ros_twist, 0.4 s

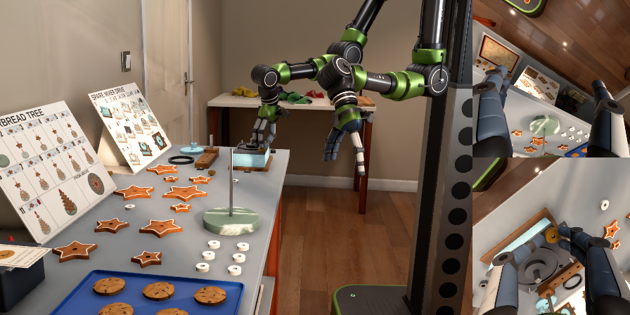R 544 55 938, 18 25 -95, 54 78 31, 21, tips 0 -19 145, 12 18 147, -12 19 146. L 336 447 983, 0 0 -100, -39 92 0, 126, tips 0 75 145, 12 -74 147, -12 -74 147. Base. Camera 574 1664 1302, 4 -97 -25, -100 -4 1

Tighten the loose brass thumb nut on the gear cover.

right_twist: {linear: {x: 0.012, y: -0.001, z: 0.000}, angular: {x: 0.00, y: -0.01, z: 1.61}}
right_gripper: {position: 0.021}
right_thumb: {thumb_x: 0.000, thumb_y: 0.000, thumb_z: 0.000}
right_index: {index_x: 0.000, index_y: 0.000, index_z: 0.000}
right_middle: {middle_x: 0.000, middle_y: 0.000, middle_z: 0.000}
left_twist: {linear: {x: 0.000, y: 0.000, z: 0.000}, angular: {x: 0.00, y: 0.00, z: 0.00}}
left_gripper: {position: 0.126}
left_thumb: {thumb_x: 0.000, thumb_y: 0.000, thumb_z: 0.000}
left_index: {index_x: 0.000, index_y: 0.000, index_z: 0.000}
left_middle: {middle_x: 0.000, middle_y: 0.000, middle_z: 0.000}
cmd_vel: {linear: {x: 0.000, y: 0.000}, angular: {z: 0.000}}
